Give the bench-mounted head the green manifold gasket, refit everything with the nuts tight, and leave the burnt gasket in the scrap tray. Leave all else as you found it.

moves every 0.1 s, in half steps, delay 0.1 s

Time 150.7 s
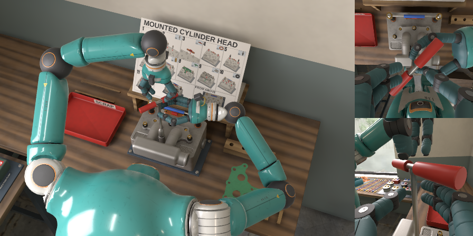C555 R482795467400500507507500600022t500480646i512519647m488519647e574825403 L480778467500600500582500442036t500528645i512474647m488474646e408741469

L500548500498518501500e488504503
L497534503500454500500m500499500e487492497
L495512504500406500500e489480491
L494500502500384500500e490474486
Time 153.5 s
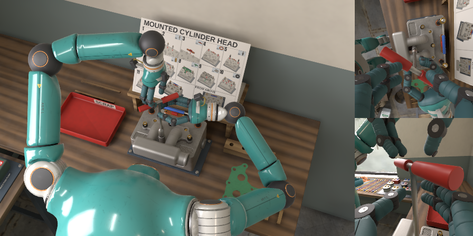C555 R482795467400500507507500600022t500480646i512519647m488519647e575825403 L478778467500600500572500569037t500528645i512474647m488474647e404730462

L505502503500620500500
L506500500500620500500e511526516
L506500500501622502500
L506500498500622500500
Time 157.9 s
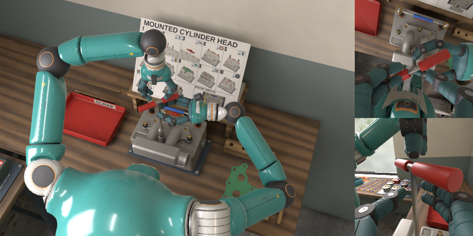C555 R482795467400500507507500600022t500480646i512519647m488519647e574825403 L480778468500600500594500465036t500527646i512474647m488474647e408739468

L503520497500582500500e502510506
L502546499500530500500e492502502
L498538501500466500500e489492497
L494516502500412500500e492484492
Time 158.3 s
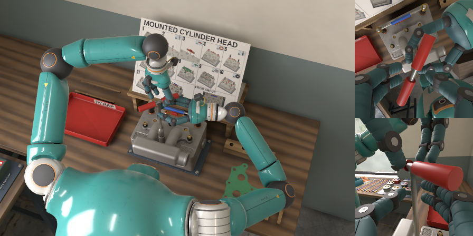C555 R482795467400500507507500600022t500480646i512519647m488519647e574825403 L480784467500600500570500429036t500527646i512474647m488474647e407740468

L495502504499384498500e490474486
L494500502499380498500
L494500500500380500500
L493500498500380500500
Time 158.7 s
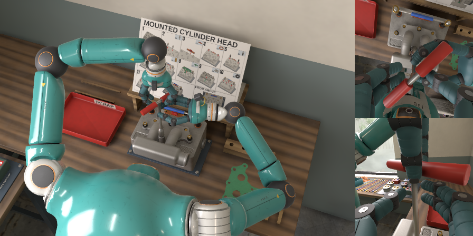C555 R482795467400500507507500600022t500480646i512519647m488519647e574825403 L479785468500600500600500504036t500527646i512474647m488474647e404735465

L495500497500380500500
L495500497500382500500m500500499
L497498497500382500500
L498498494502382499500
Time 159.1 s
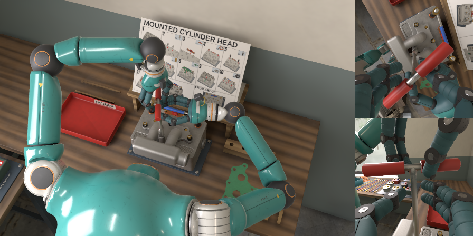C555 R482795467400500507507500600022t500480646i512519647m488519647e574825403 L478785467500600500560500580036t500527646i512474647m488474647e403729462

L498500494502380499500
L498500494500380500500
L500500494499380498500m500501500
L502500493499380498500e508466469
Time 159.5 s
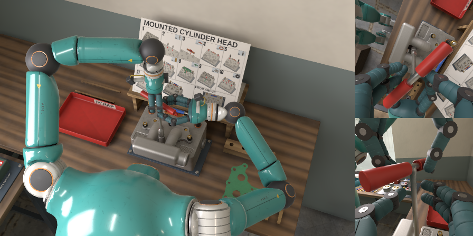C555 R482795467400500507507500600022t500480646i512519647m488519647e574825403 L478785466500600500475500597036t500527646i512474647m488473646e403723457

L505500495500378500500
L505500496500380500500
L503500497500416500500
L502500499500464500500m500501501
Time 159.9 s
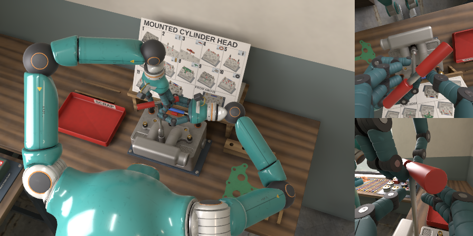C555 R482795467400500507507500600022t500480646i512519647m488519647e574825403 L478785465500600500410500544036t500527646i512474647m488474646e405717450

hold
hold
L496498501500550500500
L494492502500600500500m500500499
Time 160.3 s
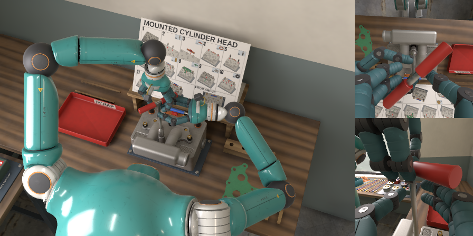C555 R482795467400500507507500600022t500480646i512519647m488519647e574825403 L479785465500600500408500540036t500527646i512474647m488474647e405718451

L495480505500620500500
L498468507500620500500
L498470507500622500500e497520519
L500480506501620502500e501520518
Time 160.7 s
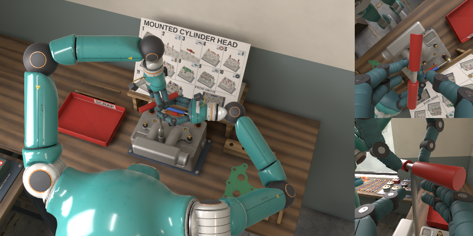C555 R482795467400500507507500600022t500480646i512519647m488519647e574825403 L478780466500600500472500596036t500527646i512474647m488474646e403723457

L501490504501622502500e504524522
L502500506499622502500e505530526
Re498498499 L504500505500620500500
L505498505500620500500
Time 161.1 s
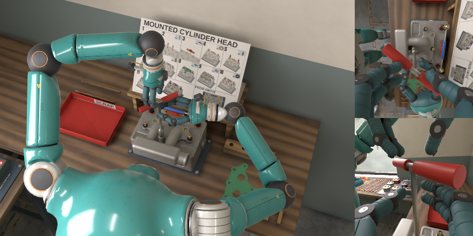C555 R482796467400500507507501600022t500480646i512519647m488519647e575825403 L478778468500600500558500581036t500527646i512474647m488474646e404729462

L504496501500620500500
L505508503499620502500
L507500502500622500500
L506500500500622500500
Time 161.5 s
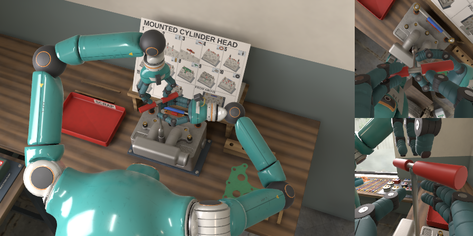C555 R482795467400500507507500600022t500480646i512519647m488519647e574825403 L479778468500600500600500505036t500527646i512474647m488474646e406735466

L505500496500620500500
L505504496500612500500
L504526499500572500500
L500546500500518500500
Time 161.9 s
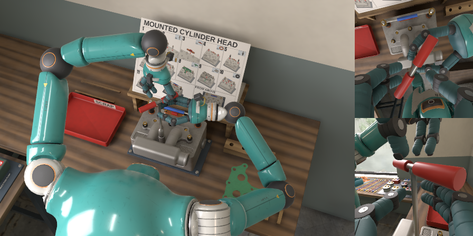C555 R482795467400500507507500600022t500480646i512519647m488519647e574825403 L480779467500600500571500430036t500527646i512474647m488474646e408742469

L498536501500454500500e490498501
L494512502500404500500
L494500502500382500500
L494498502500380500500
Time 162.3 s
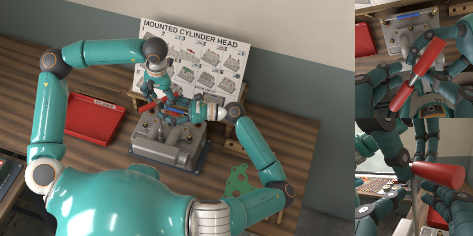C555 R482795467400500507507501600022t500480646i512519647m488519647e574825403 L479785468500600500594500465036t500527646i512474647m488474646e406740468

L494500502500380500500
L494500500500378500500e488468480
L495500497502380499500
L496498495502378499500
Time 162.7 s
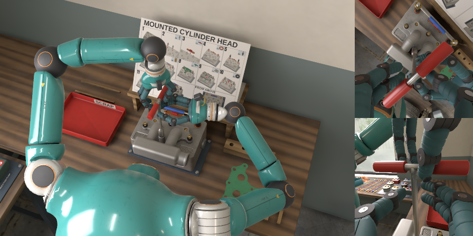C555 R482795467400500507507500600022t500480646i512519647m488519647e574825403 L478785468500600500586500551036t500527646i512474647m488473646e404733464

L496502495499378498500
L496500495499380498500m500501501
L498500494500378500500e501466475
L500500494500378500500
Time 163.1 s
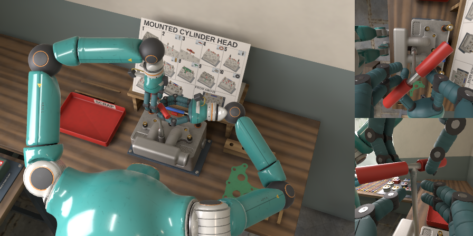C555 R482795467400500507507500600022t500480646i512519647m488519647e574825403 L478785467500600500514500599036t500527646i512474647m488473647e403727460

L502498493500380500500
L502498493500378500500
L503500495500378500500m500501499
L503500497500396500500e510470470
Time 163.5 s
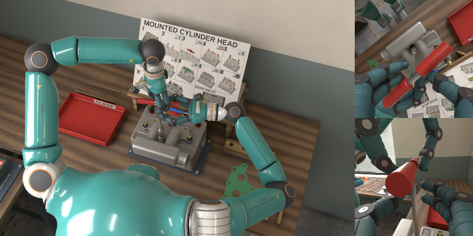C555 R482795467400500507507500600022t500480646i512519647m488519647e574825403 L478785465500600500430500572036t500527646i512474647m488473647e404721454

L500498500500480500500
L499494502500568500500m500501499
L495480505500612500500
L496468507500620500500m500499500
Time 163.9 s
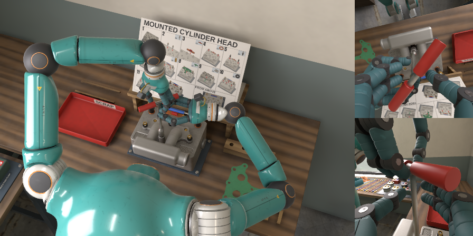C555 R482795467400500507507500600022t500480646i512519647m488519647e574825403 L478784465500600500433500575036t500527646i512474647m488475646e404722456

L497470505500622500500
L499480504500622500500e500520516
L502490506500622500500
L504496507501620502500
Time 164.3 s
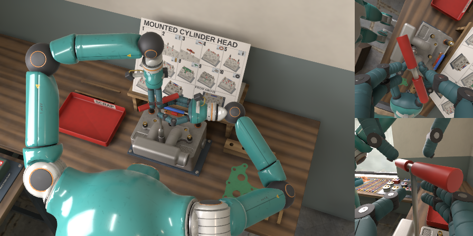C555 R482795467400500507507500600022t500480646i512519647m488519647e574825403 L478778467500600500517500598036t500527646i512474647m488474646e403727460

L504500505501620502500
L503500503500622500500
L505500503500620500500
L507500502501620502500e514524515
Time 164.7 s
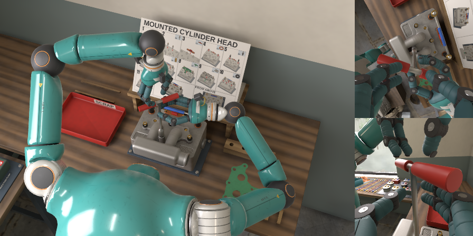C555 R482795467400500507507500600022t500480646i512519647m488519647e574825403 L478778468500600500592500538036t500527646i512474647m488474646e405734465

L506500500501622502500
L506500500500622500500
L506504498498622501500
L505500496499612502500e511520509
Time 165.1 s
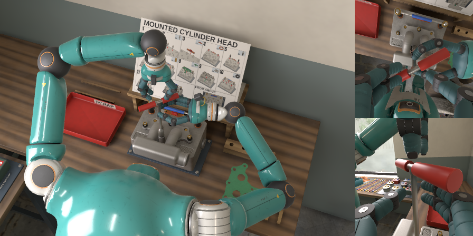C555 R482795467400500507507500600022t500480646i512519647m488519647e574825403 L480778468500600500592500461036t500527646i512474647m488474646e408740468

L504500499500572500500
hold
L500500500500504500500
hold
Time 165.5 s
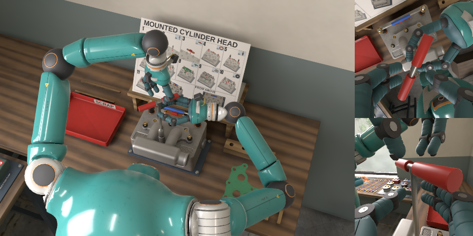C555 R482795467400500507507500600022t500480646i512519647m488519647e574825403 L480778468500600500567500426036t500527646i512474647m488474646e409741469

hold
L500526500e491494498
L500548500500492500500e485498500
L496536501500450500500e487494497
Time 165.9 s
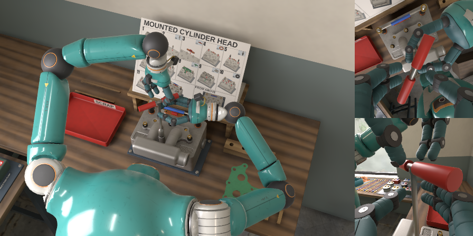C555 R482795467400500507507501600022t500480646i512519647m488519647e574825403 L480783468500600500569500428036t500527646i512474647m488474646e407741469

L495512504500404500500e489482491
L494502502499382498500e488474487
L494500502501380498500
L494498500502380499500
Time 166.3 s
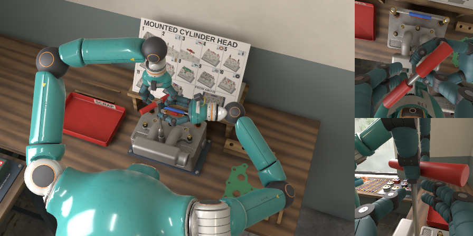C555 R482795467400500507507501600022t500480646i512519647m488519647e574825403 L479785468500600500600500498036t500527646i512474647m488473646e405736466

L495498497500380500500m500501500
L495500497500382500500e492470479
L495500497500382500500
L496500495500382500500
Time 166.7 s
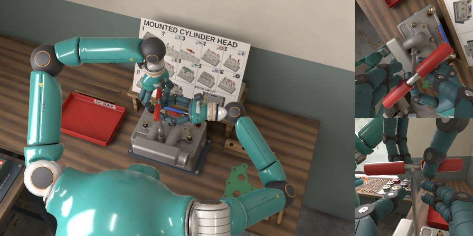C555 R482795467400500507507500600022t500480646i512519647m488519647e574825403 L478785467500600500565500576036t500527646i512474647m488473647e403730462

L496502495499380498500
L498500494499378498500
L500500494500378500500
L502500493500378500500m500501500
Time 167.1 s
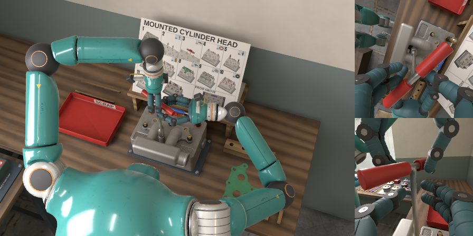C555 R482795467400500507507500600022t500480646i512519647m488519647e574825403 L478785466500600500482500598036t500527646i512474647m488473647e403724458

L503498495500380500500
L503500495500378500500
L503500497500390500500
L502498499500470500500
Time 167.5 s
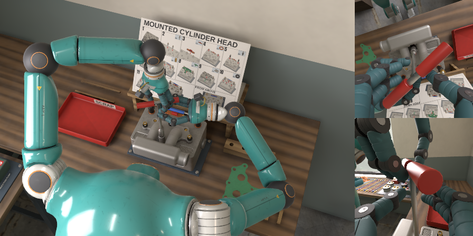C555 R482795467400500507507500600022t500480646i512519647m488519647e574825403 L478785465500600500413500550036t500527646i512474647m488474647e405718452

L499494502500562500500m500501500
L495482505500610500500
L495468505500620500500e491520519
L497468505500620500500e497518518
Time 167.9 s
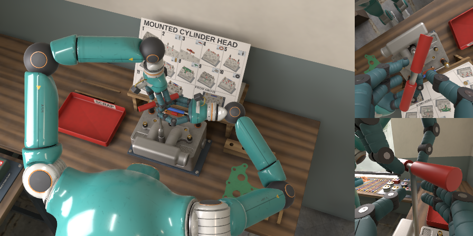C555 R482795467400500507507500600022t500480646i512519647m488519647e574825403 L478781466500600500460500591036t500527646i512474647m488474647e403722456

L499478504500622500500m500499500e501520518
L502490506500620500500e502516516
L502498508501616502500
L504498505501616502500
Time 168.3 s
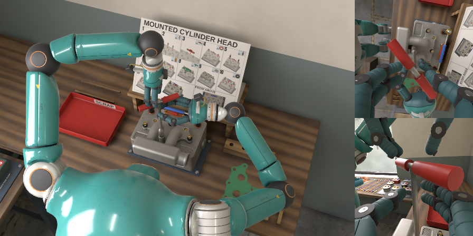C555 R482795467400500507507500600022t500480646i512519647m488519647e574825403 L478778467500600500545500589036t500527646i512474647m488474647e403726460

L503500503500620500500
L505500503500620500500
L505500503500622500500e509524516
L506500500501620502500
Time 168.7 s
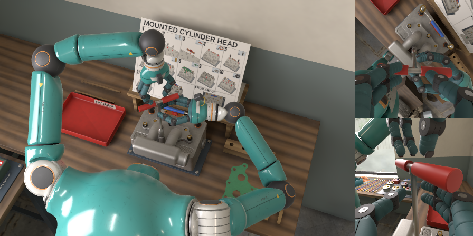C555 R482795467400500507507500600022t500480646i512519647m488519647e574825403 L479778468500600500598500520036t500527646i512474647m488474647e405733464

L506500498501620502500
L506502498498622501500
L506502498500618500500
L504522499500580500500e503522512
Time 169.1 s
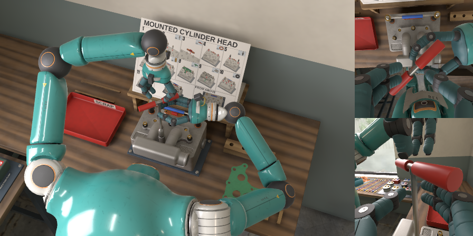C555 R482795467400500507507500600022t500480646i512519647m488519647e574825403 L480778468500600500578500437036t500527646i512474647m488474647e408739468

L502544499
L498538501500466500500
L497518503500412500500
L494502502500386500500
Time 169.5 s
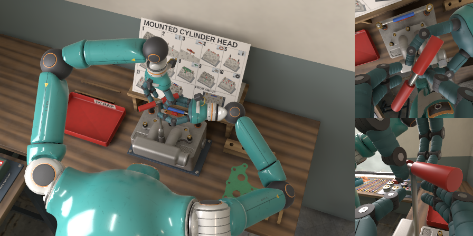C555 R482795467400500507507500600022t500480646i512519647m488519647e574825403 L480785468500600500587500451036t500527646i512474647m488474647e407741469

L494500500500380500500
L494500500502378499500m500501500e489468482
L494498500502378499500
L495498497499378498500
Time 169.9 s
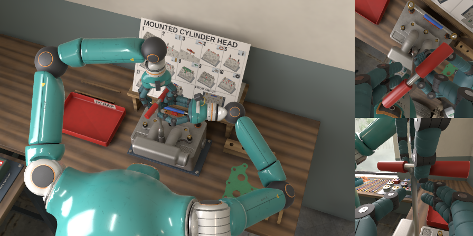C555 R482795467400500507507500600022t500480646i512519647m488519647e574825403 L478785468499600500593500537036t500527646i512474647m488473647e404735465

L495500497499378498500
L495500495500378500500e493464475
L496500495500380500500
L500500494500380500500
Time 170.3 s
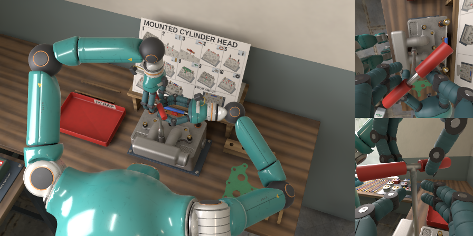C555 R482795467400500507507500600022t500480646i512519647m488519647e574825403 L478785467500600500529500596036t500527646i512474647m488473647e403728461

L500500494500378500500
L502500493500378500500
L502500493500378500500m500501500
L503500495500380500500e512466468
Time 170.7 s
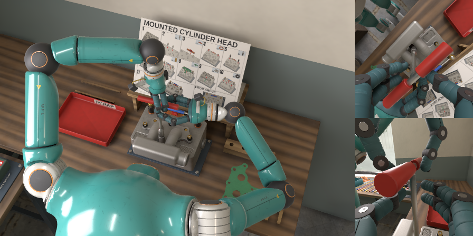C555 R482795467400500507507500600022t500480646i512519647m488519647e574825403 L478785466500600500442500582036t500527646i512474647m488473647e404722455

L505500496500384500500
L503498497502418499500
L502500499500466500500
hold
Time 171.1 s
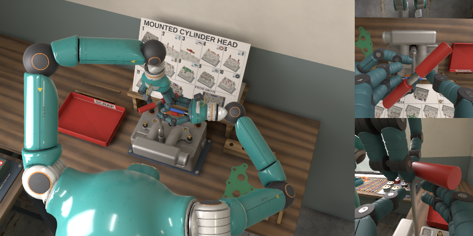C555 R482795467400500507507500600022t500480646i512519647m488519647e574825403 L479785465500600500407500536036t500527646i512474647m488474647e406717450

hold
L496498501500550500500
L494494502500600500500
L495480505500620500500
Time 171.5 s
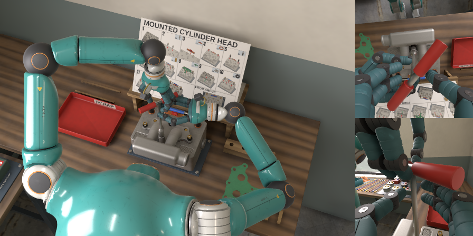C555 R482795467400500507507500600022t500480646i512519647m488519647e574825403 L478784465500600500425500567036t500527646i512474647m488474647e404720453

L498468507500622500500
L500470506500622500500e495520518
L500480506500622500500e499518517
L500490506500622500500
